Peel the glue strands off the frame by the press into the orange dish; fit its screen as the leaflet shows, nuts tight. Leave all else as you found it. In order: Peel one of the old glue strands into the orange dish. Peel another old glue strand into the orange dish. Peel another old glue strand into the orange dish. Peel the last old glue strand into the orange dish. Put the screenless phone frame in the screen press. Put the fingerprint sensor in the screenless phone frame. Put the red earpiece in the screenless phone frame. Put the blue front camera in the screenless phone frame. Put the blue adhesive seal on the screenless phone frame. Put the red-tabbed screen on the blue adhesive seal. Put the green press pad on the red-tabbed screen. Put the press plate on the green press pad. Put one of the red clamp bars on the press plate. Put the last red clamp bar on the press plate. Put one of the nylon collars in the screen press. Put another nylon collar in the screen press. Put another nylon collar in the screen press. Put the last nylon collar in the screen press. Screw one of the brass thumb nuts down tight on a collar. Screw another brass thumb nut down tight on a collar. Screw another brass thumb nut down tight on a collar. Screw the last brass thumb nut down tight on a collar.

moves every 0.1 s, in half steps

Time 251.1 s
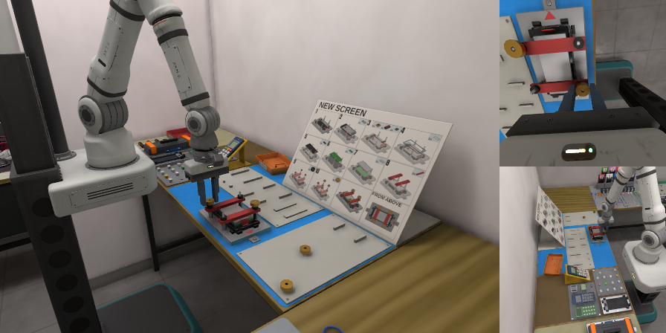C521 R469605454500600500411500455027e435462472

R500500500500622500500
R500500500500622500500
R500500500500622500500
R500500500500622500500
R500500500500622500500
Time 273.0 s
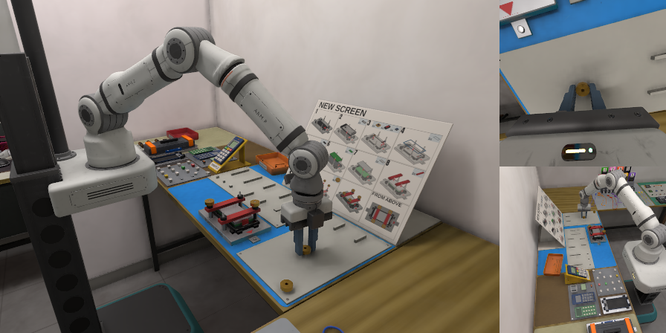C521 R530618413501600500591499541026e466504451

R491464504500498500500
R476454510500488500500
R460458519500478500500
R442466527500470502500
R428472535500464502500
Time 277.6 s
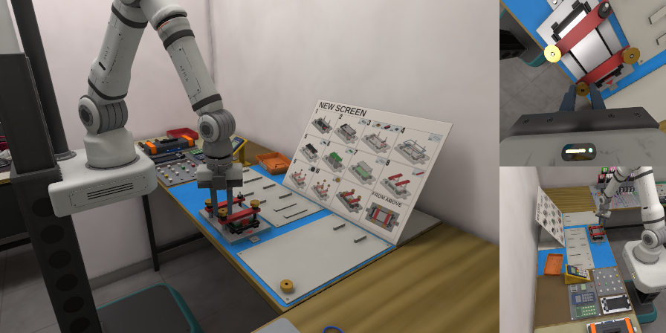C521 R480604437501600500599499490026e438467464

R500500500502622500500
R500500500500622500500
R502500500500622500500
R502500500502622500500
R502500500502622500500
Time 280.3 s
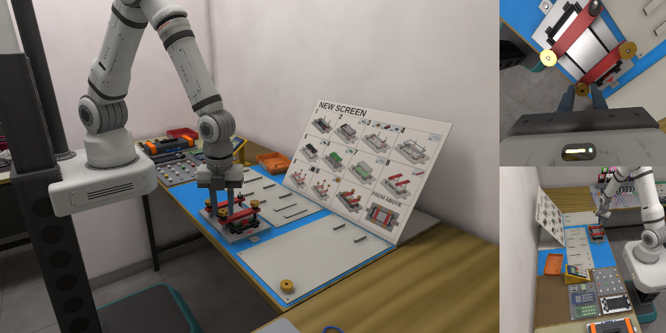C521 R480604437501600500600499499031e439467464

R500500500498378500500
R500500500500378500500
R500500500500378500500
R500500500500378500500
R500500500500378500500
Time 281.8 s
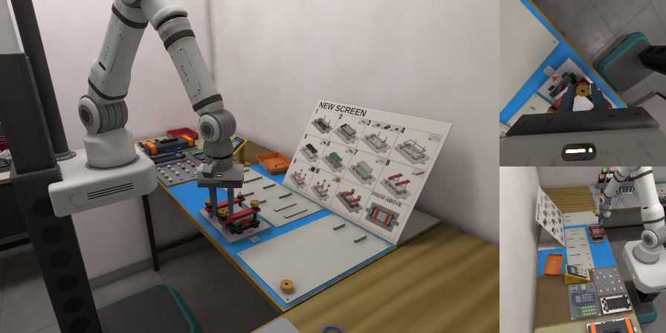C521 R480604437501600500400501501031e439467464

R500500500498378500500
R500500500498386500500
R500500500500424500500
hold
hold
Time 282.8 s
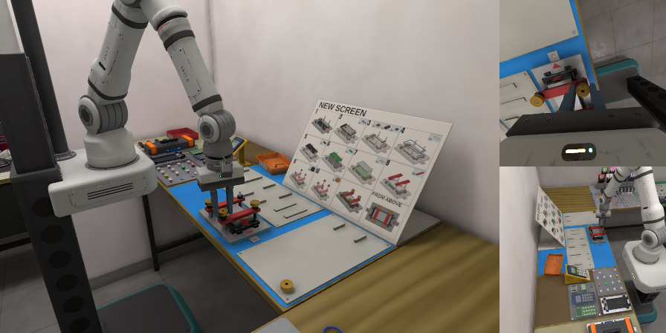C521 R480604437501600500403501475026e439467464

R500500500500622500500
R500500500500622500500
R500500500500622500500
R502500500500622500490
R502500500502622500500
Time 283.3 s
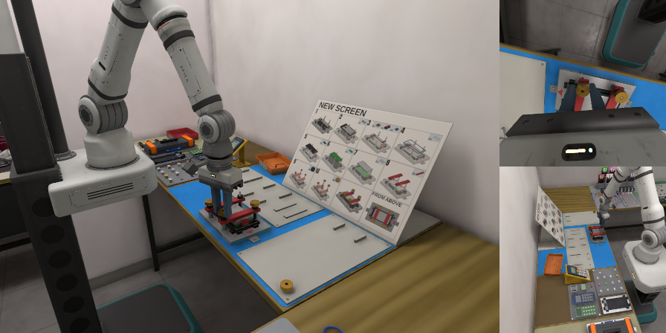C521 R480604437501600500430501572026e439467464

R502500500502622500500
R502500500502622500500
R502500500502622500500
R502500500502622500500
R502500500502622500500
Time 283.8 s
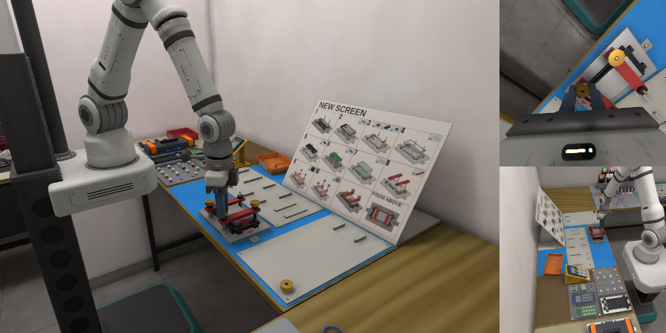C521 R480604437500600500527500596026e439467464

R502500500500622500500
R502500500500622500500
R502500498500622498500
R502500498500622498500
R500500498500622500500
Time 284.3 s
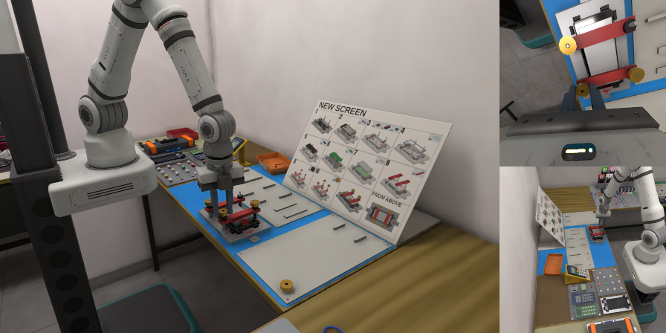C521 R480604437500600500597500525026e439467464

R500500498500622500500
R500500498500622498500
R500500498500624498500
R500500498500624500500
R500500498500622500500
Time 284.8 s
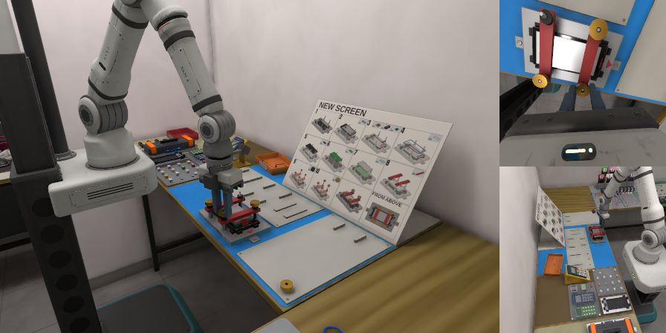C521 R480605437501600500570500428026e439467464

R500500500500620500500
R500500500500622500500
R500500500500622500500
R500500500500614500510
R500500500502576500506
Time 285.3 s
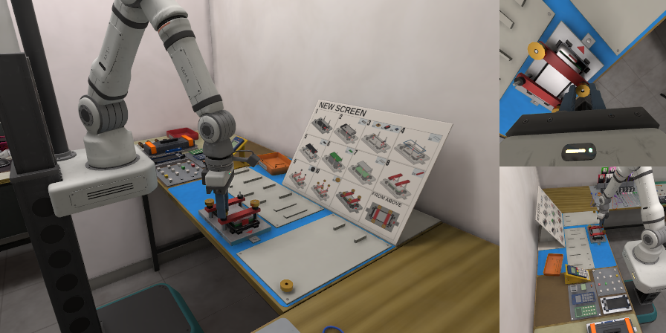C521 R480605437501600500475500403026e439467464

hold
R500500500500506500500
hold
hold
R500500500500452500500
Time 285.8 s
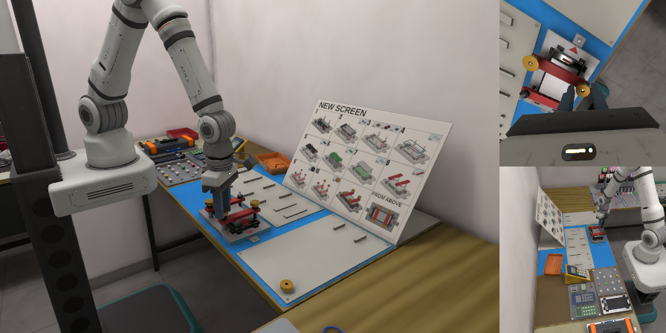C521 R480605437501600500461500408032e439467464

R500500500500406500500
R500498500500380500500
R500498500500380500500
R500498500500378500500
R500500500500378500500
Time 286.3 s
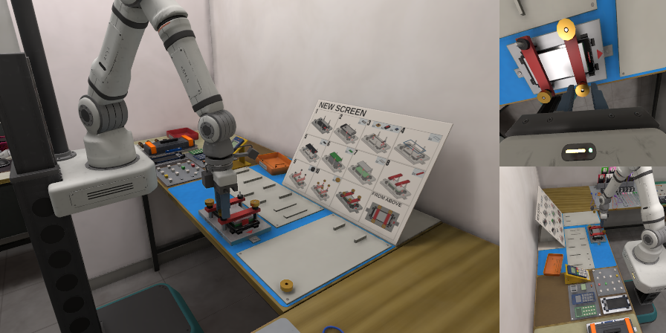C521 R480604437500600500550500413032e439467464

R500500500500378498500
R500500500500378498500
R500500500500378500500
R500500500498378500500
R500500500498378500500
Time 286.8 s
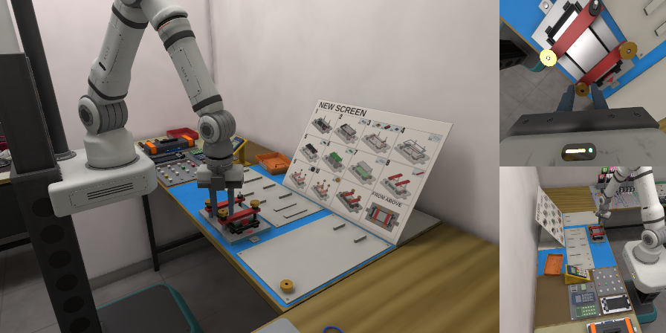C521 R480605437501600500600499500032e439467464

R498498500500378500500
R498498500500378500500
R500500500500378500500
R500500500500378500500
R500500500500378500500
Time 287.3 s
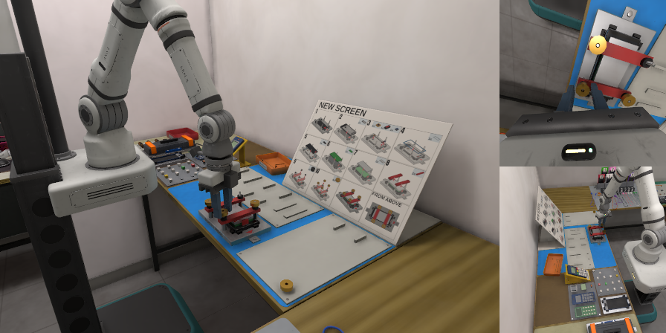C521 R480604437501600500550499586032e439467464

R500500500498378500500
R500500500498378500500
R500500500498378500500
R500498500500378500500
R500500500500378500500
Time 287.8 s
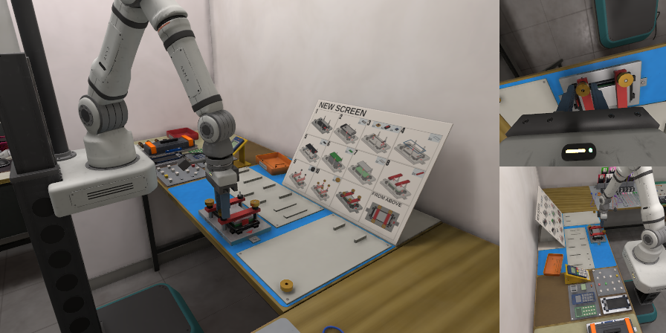C521 R480604437501600500450501587032e439467464

R500498500500378500500
R500500500500378500500
R500498500500378500500
R500500500500378500500
R500500500498378498500
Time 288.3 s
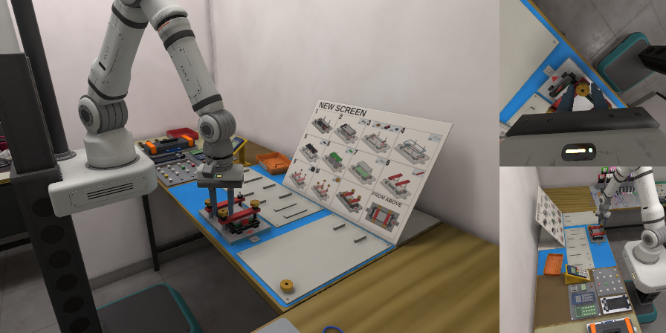C521 R480604437500600500400500500032e439467464

R500500500498378498500
R500498500500386500500
R500500500500424500500
R500500500500468500500
hold
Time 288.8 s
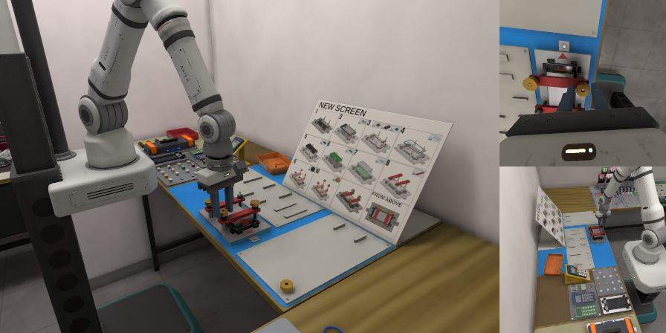C521 R480604437501600500427501432032e438467464

hold
hold
R500500500500546500486
R500500500500594500500
R500500500500620500500
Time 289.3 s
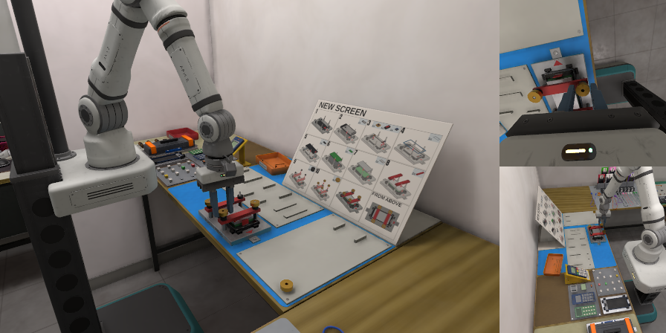C521 R480604437501600500406501466027e438467464

R500500500500622500500
R500500500502622500500
R500500500502622500500
R500500500502622500500
R500500500500622500500
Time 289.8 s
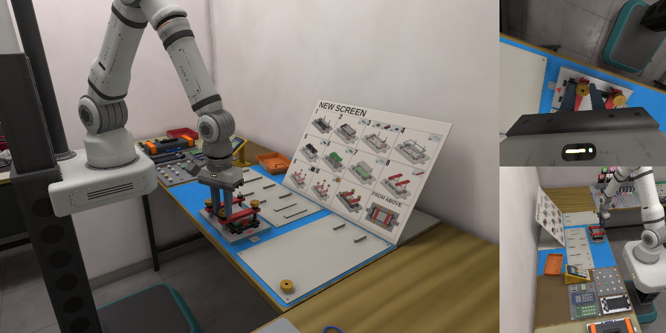C521 R480604437501600500423501564026e438467464

R500500500500622500500
R502500500502622500500
R502500500502622500500
R502500500502622500500
R502500500502622500500
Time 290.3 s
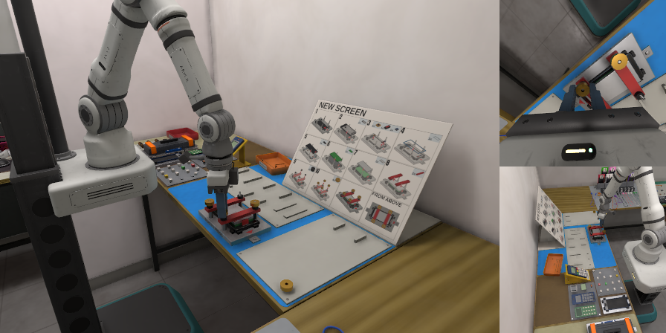C521 R480604437501600499517500599026e438467464

R502500500502622500500
R502500500502622500500
R502500500502622500500
R502500500500622498500
R500500500500622498500
